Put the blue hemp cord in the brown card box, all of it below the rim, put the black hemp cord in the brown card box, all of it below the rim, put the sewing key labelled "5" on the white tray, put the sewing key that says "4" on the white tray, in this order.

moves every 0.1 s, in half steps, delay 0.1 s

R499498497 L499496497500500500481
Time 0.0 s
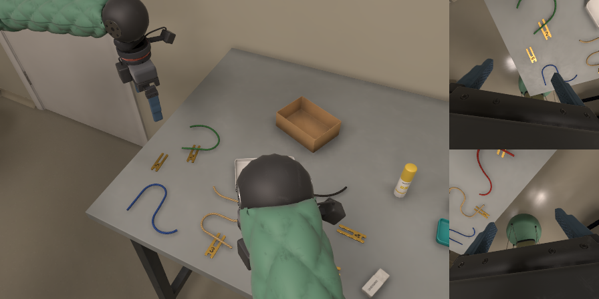C548 R503645315500600500547500412110e509604190 L440647422500600500547500412110e324607468

L495494481500496500500
L488490458500490500460
L482490432500484500460
L477490412500478500460
L473504403500474500461
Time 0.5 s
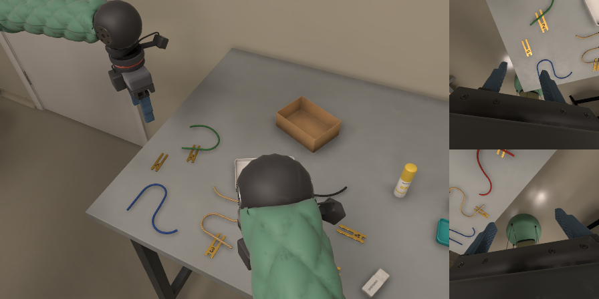C548 R503645315500600500547500412110e509604190 L438646415500600500553500415061e325607468

L474522406500472500500
L478548422500472500500e534516497
Re503508506 L483572442500470500500e527524497
L489586463500470500500
L491594472498472499500
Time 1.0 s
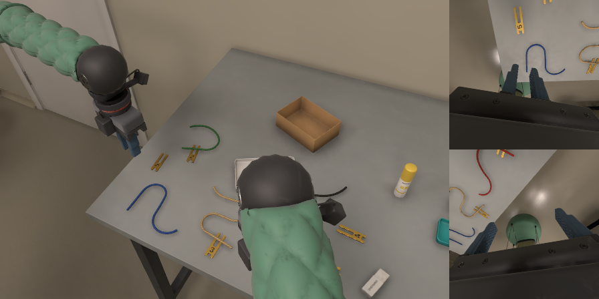C548 R504644315500600500547500412110e509605190 L433658393500600501574500433022e331610467

L492594474498476499500
L494588478500478500500
L496572484500482500500e514530496
L495550488500486500500
L497522494
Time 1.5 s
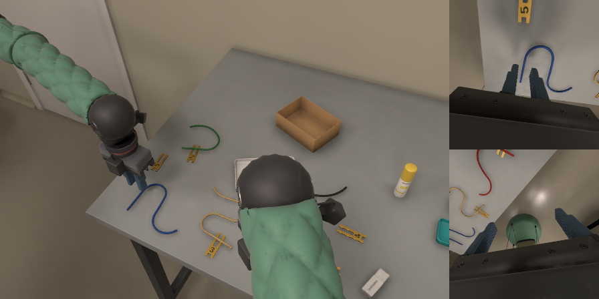C548 R504645315500600500547500412110e509605190 L431680388500600500586500450022e333620467

hold
hold
hold
L498498499500498500500
hold
L499502497
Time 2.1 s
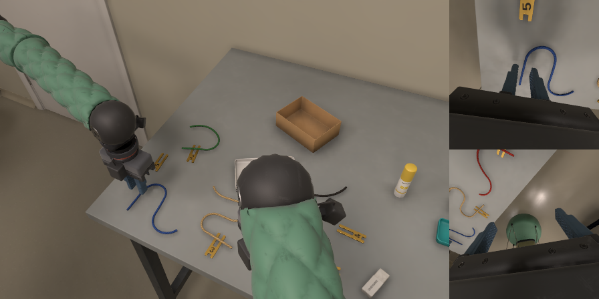C548 R503645315500600500547500412110e509605190 L431682387500600500587500452022e334621467

L499506497
L501510498
L501510498
L499508497
L498508496
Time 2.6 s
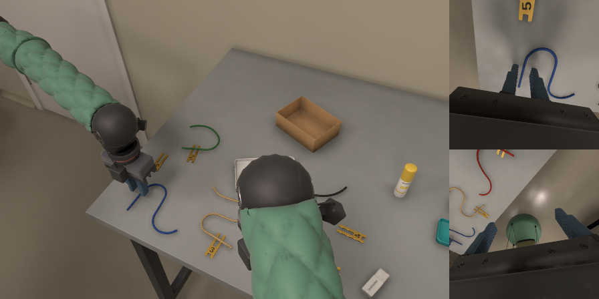C548 R503645315500600500547500412110e509605190 L431685387500600500588500452022e334622466

L499510497
L499510497
L498510499
L498508499
L498508499
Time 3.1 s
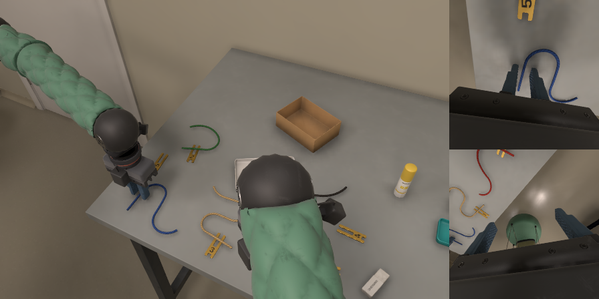C548 R503645315500600500547500412110e509605190 L431688387500600500588500452022e334624466

L499510497
L499498497
hold
hold
L498498499
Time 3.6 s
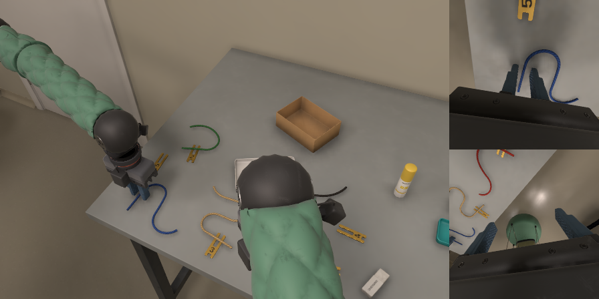C548 R504645315500600500547500412110e509605190 L431688387500600500588500452022e334624466

hold
hold
L498498499500500500477
hold
hold
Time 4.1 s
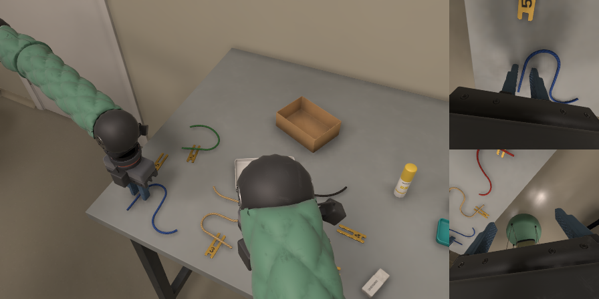C548 R504645315500600500547500412110e509605190 L431688387500600500588500452019e334624466

hold
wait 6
L501488498
L501476498
L506460497
L513446498501496498500
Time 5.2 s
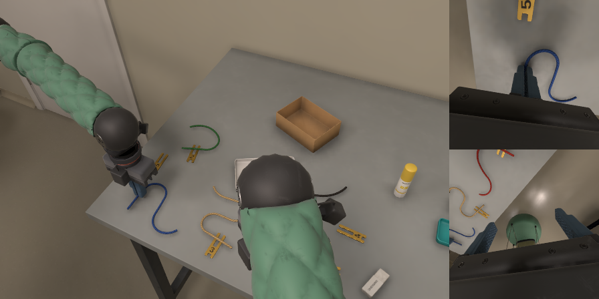C548 R503645315500600500547500412110e509605190 L432686387500600500588500452003e334623466

L523430497502492501500
L527416497502490501500
L534406497500488500500e544464496
L539400497500486500500e546456497
L543398498500484500500
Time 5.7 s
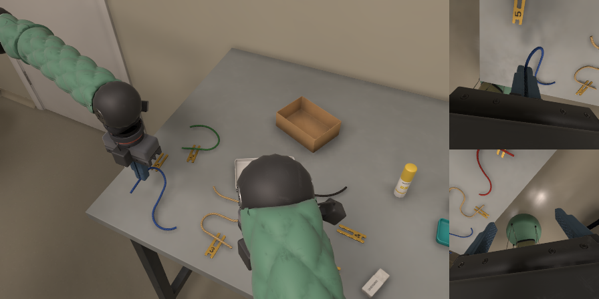C548 R504645315500600500547500412110e509605190 L437671387500600501590500457003e340616466

L547400500503484499500
L553406505503486499500
L558416508500486500500
L567428516500484500500
L576440524503484499500
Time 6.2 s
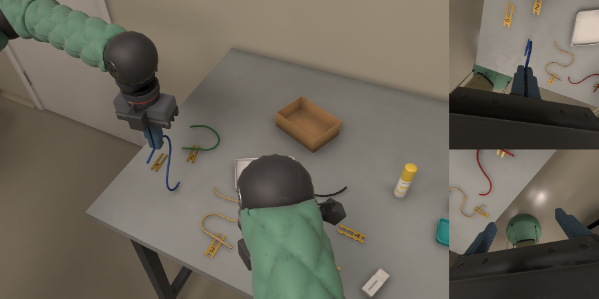C548 R504645315500600500547500412110e509605190 L451644388500600501596500471003e352606464

L584456531503484499500e562478481
L588466536501486498500
L592474540501486498500
L593482543501486498500
L595486544501484498500
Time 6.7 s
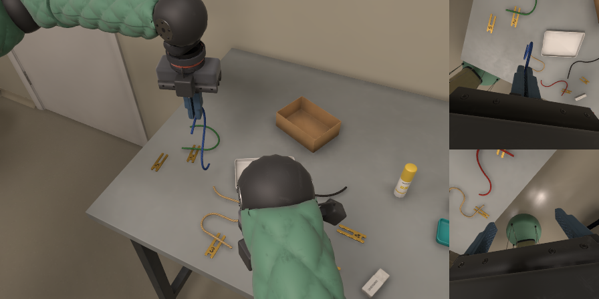C548 R504645315500600500547500412110e509605190 L474633397499600501599501484003e367601460

L595486544503484499500e566492471
L593486543503486499500e568488468
L595486544502486497500e572490464
L593490543502486497500
L595490544503486499500
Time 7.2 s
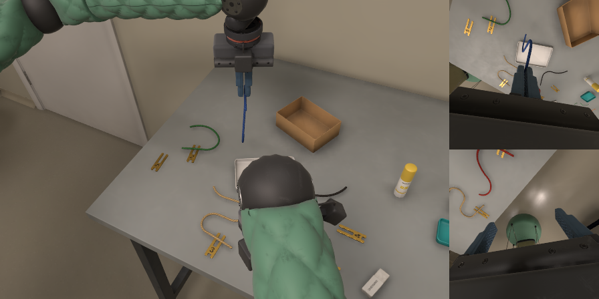C548 R504645315500600500547500412110e509605190 L499630409499600501600501498003e383597453

L596494545503486499500
L596496545504486498500e585494443
L595498547502486497500e585490438
L590500544502486497500
L581500540501488498500
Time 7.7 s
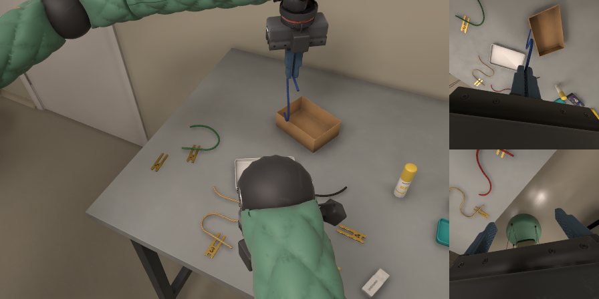C548 R504645315500600500547500412110e509605190 L522628420498600502599501510003e402595441

L574504536503490499500
L559504530504490498500
L542502523
L525500517501496498500
L511500509
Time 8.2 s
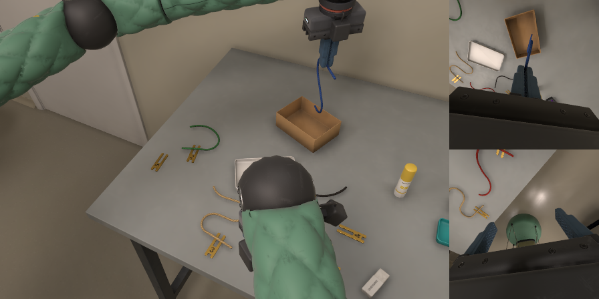C548 R504645315500600500547500412110e509605190 L543629429499600503598501520003e417593427

L502500504
L499500502
hold
hold
hold
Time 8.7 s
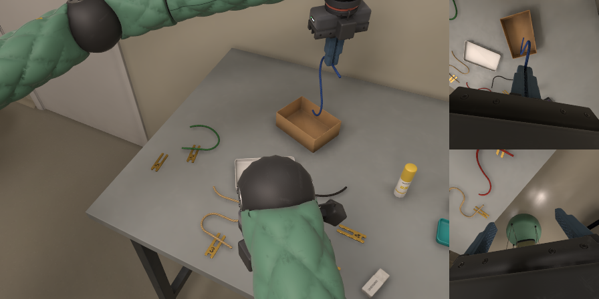C548 R504645315500600500547500412110e509605190 L545629430499600503598500521003e419593425

hold
L495496501
L493494500
L493494500
hold
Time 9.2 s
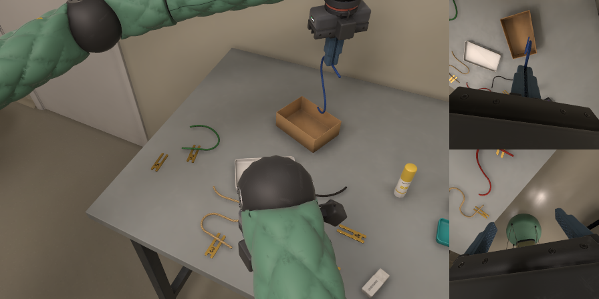C548 R504645315500600500547500412110e509605190 L545629431499600503598500521003e419593426

hold
hold
hold
hold
hold
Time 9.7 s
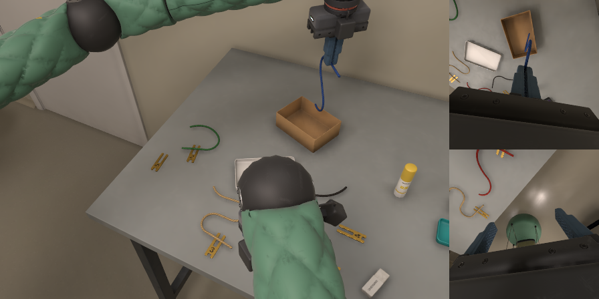C548 R504645315500600500547500412110e509605190 L544629431499600503598500521003e419593426

hold
hold
hold
hold
hold
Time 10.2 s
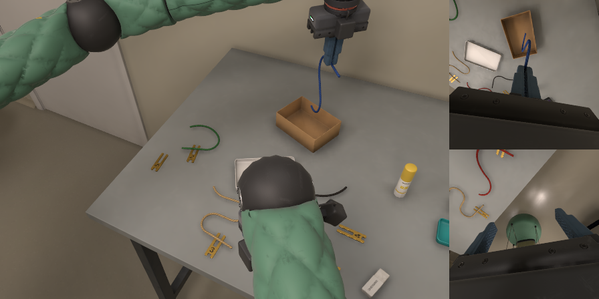C548 R504645315500600500547500412110e509605190 L544629431499600503598500521003e418593426

hold
hold
hold
hold
hold
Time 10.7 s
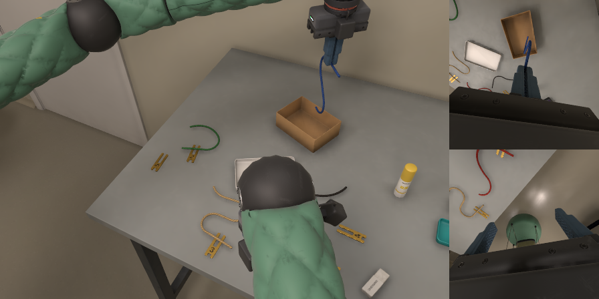C548 R504645315500600500547500412110e509605190 L544629431499600503598500521003e418593426

hold
hold
hold
hold
hold
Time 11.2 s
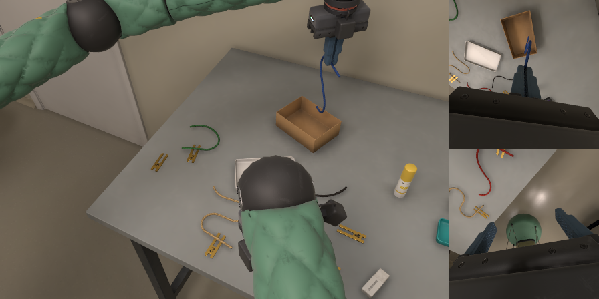C548 R504645315500600500547500412110e509605190 L544629431499600503598500521003e418593426

L498524499e518514481
L499550497
L498568496
L496568500
L486572508
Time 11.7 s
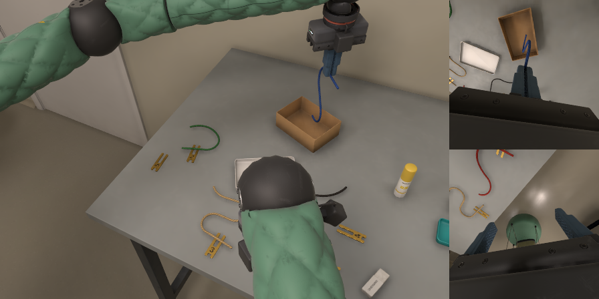C548 R504645315500600500547500412110e509605190 L545638430499600503598500521003e418597426

L480570518e498544503
L473568526498498499500e495540509
L473564526
L472568528
L475564527
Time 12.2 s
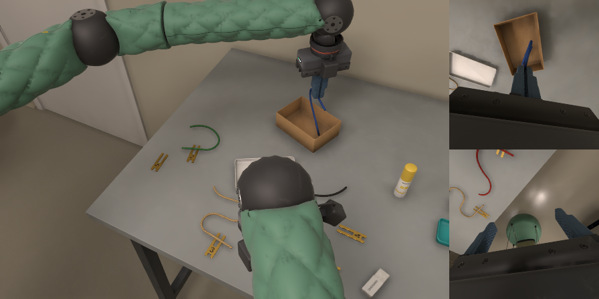C548 R503645315500600500547500412110e509605190 L540658434499600502598500522003e413607432

L473568526
L472566523e492536502
L470566520
L467566513
L470558508498498499500
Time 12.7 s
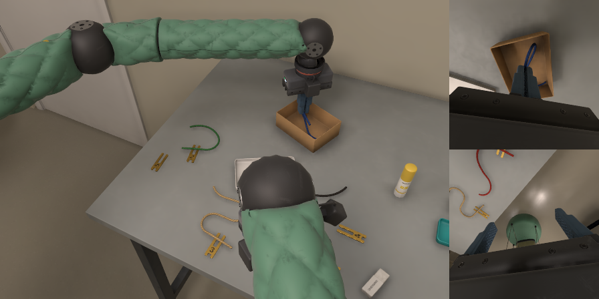C548 R504645315500600500547500412110e509605190 L534676441499600502598500522003e406616437

L476548502498498499515
L484526500
hold
hold
L498496499
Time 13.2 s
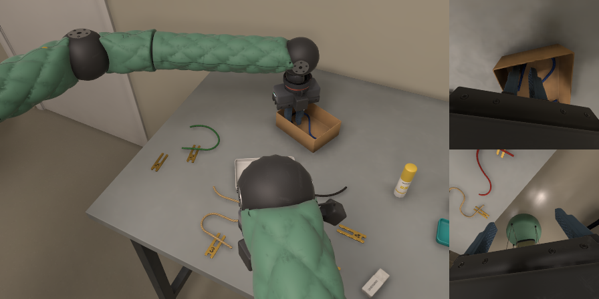C548 R504645315500600500547500412110e509605190 L529686442500600502597500523018e402622440

hold
hold
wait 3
L500496496
hold
L499496497
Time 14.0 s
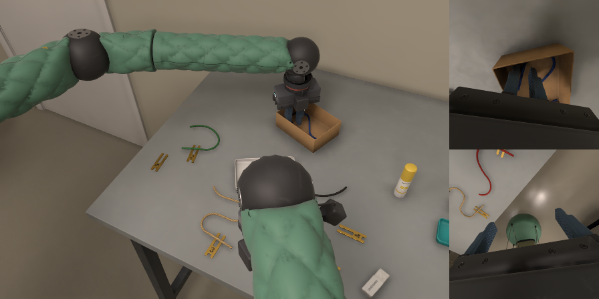C548 R504645315500600500547500412110e509605190 L529686441500600502597500523018e402622440

hold
hold
L497468501
L498438499
L498408499e522462490
L497402498e518458490
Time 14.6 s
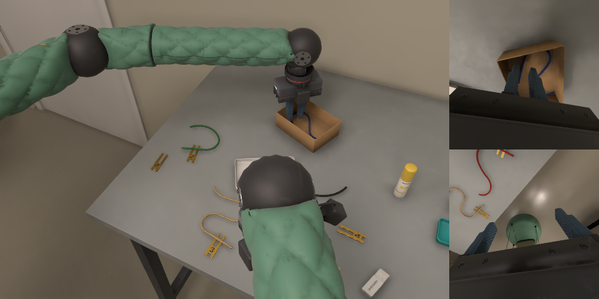C548 R504645315500600500547500412110e509605190 L530678441500600502597500523018e402619440

L497412501498500499500e516466489
L498436499
L497468501
hold
hold
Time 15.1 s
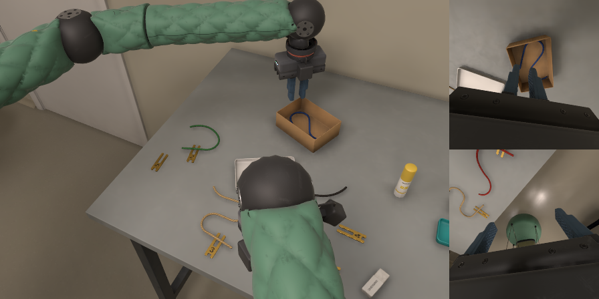C548 R504645315500600500547500412110e509604190 L529662441500600501597500523018e402610441

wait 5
L497498501
hold
hold
hold
L496492472500502500500
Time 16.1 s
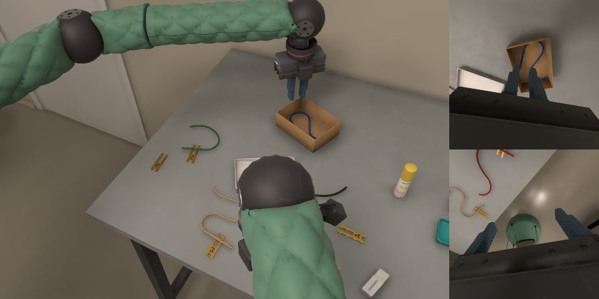C548 R504645315500600500547500412110e509604190 L530662441500600501597500523018e402610441

L494486443
L495484414500504500500
L494484399500504500503e525504482
L495488390500506500500e529504478
L494490392e530506476
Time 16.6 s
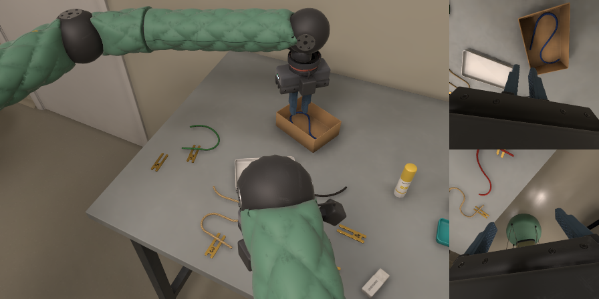C548 R503645315500600500547500412110e509605190 L529660423500600501598500520021e402610441

L494494388497506501500e535506472
L492502391e536516470
L493506394500506500500e537518468
L493514394500506500500e538520467
L493532401498506499500e538526467
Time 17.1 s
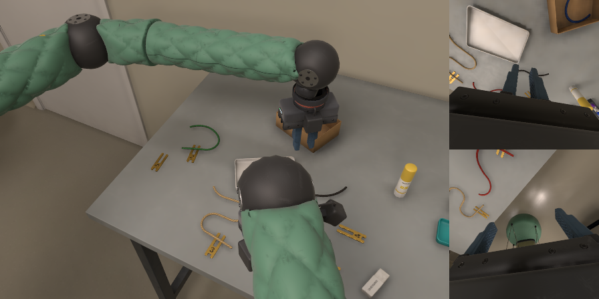C548 R504645315500600500547500412110e509604190 L528661394500600501599500515021e408611437

L494550408498504499500e533534468
L493564422500504500500
L494572431500506500500
L496560451
L496540467
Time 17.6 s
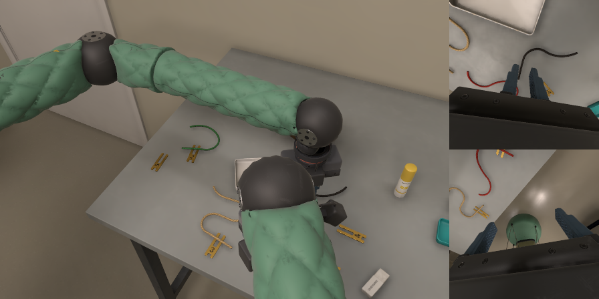C548 R504645315500600500547500412110e509605190 L527676372500600501599500511021e414618430

L496514484
hold
L497498501
hold
hold
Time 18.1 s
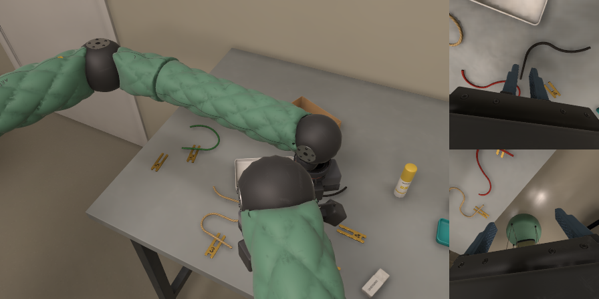C548 R504645315500600500547500412110e509605190 L527680369500600501599500510021e415622429

hold
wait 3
L498514503
L498532503
L496538502e506520490
L497528501
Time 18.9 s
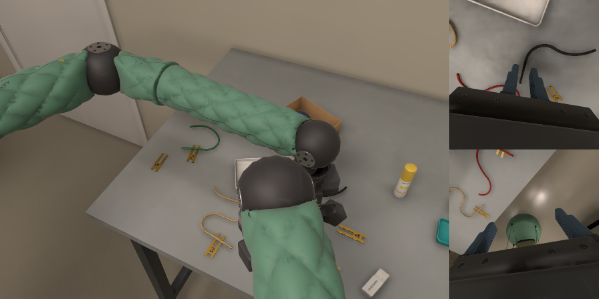C548 R504645315500600500547500412110e509605190 L527685369500600501599500510021e415624429

L497512501
hold
hold
L497498501500502500479
hold
hold
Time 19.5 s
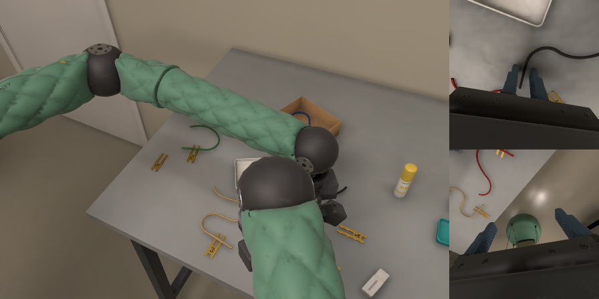C548 R504645315500600500547500412110e509605190 L527688369500600501599500510021e415625428

hold
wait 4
L499486502
L501474503
L504456505
L508442507500502500500
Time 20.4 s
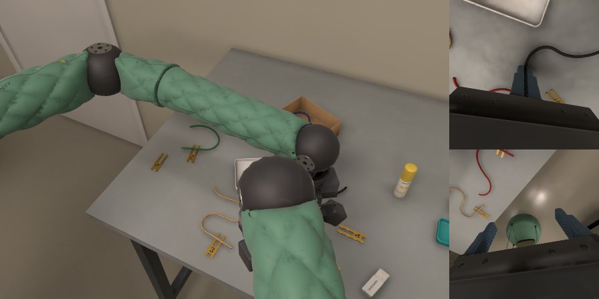C548 R504645315500600500547500412110e509605190 L527686370500600501600500510003e415624428

L512424512500504500500
L516410516500506500500e517462487
L518402525500508500500e517454487
L520396533500508500500e514452488
L515406546500508500500e510458492
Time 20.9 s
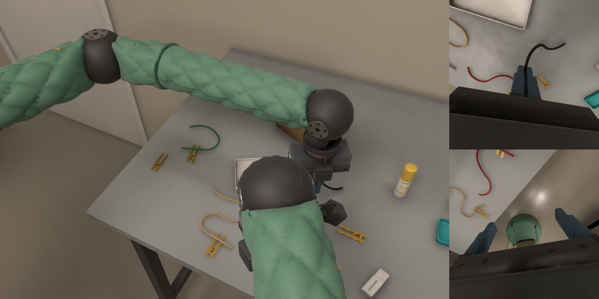C548 R504645315500600500547500412110e509604190 L532666373500600501600500505003e417614428

L511416560500510500500
L503428574500510500500
L496442586503508499500
L489452598503508499500
L485466605500510500500e477486519
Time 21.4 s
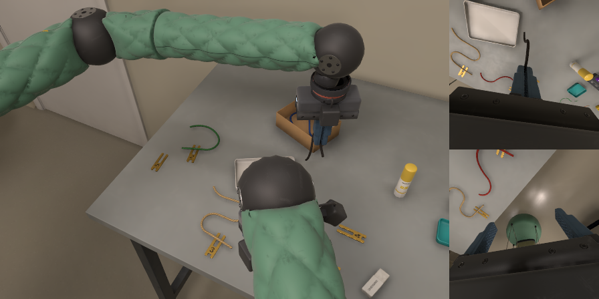C548 R504645315500600500547500412110e509604190 L534646390500600501600500497003e414604431

L482476605500510500500
L482482610501508498500
L482490601503508499500
L483496592502506501500
L487498574500506500500e496502502
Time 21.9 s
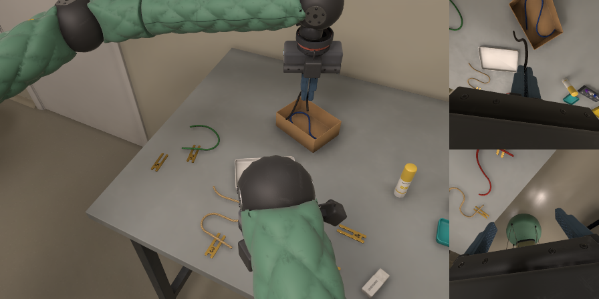C548 R504645315500600500547500412110e509605190 L530640417500600502599500489003e406601438

L487500557500504500500
L491498539
L494496522
hold
L497496501501502498500
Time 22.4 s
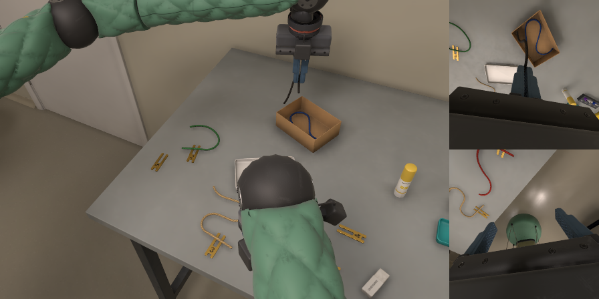C548 R504645315500600500547500412110e509605190 L528641431500600502599500486003e402600441

hold
L497496501500500500500
L497498501
hold
hold
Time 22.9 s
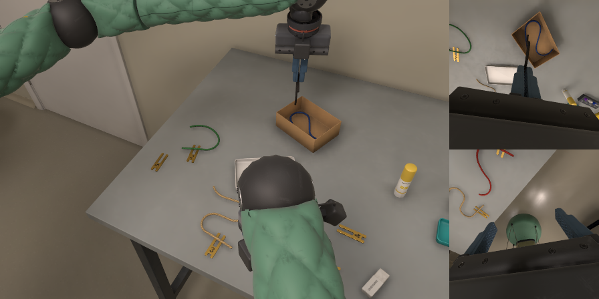C548 R504645315500600500547500412110e509605190 L528641432500600502599500485003e402600441

hold
hold
hold
hold
hold
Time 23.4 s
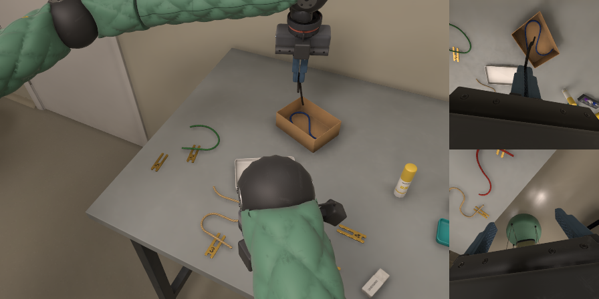C548 R504645315500600500547500412110e509605190 L528641431500600502599500485003e402600441

hold
hold
hold
hold
hold
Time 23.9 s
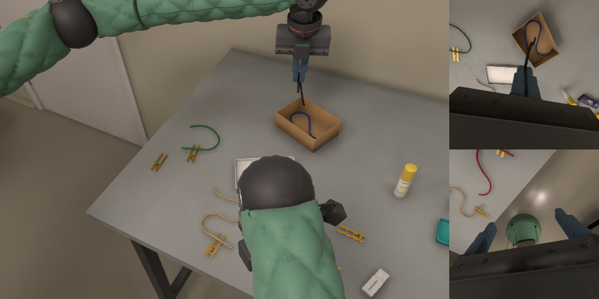C548 R504645315500600500547500412110e509605190 L528641431500600502599500485003e402600441

hold
hold
hold
hold
hold
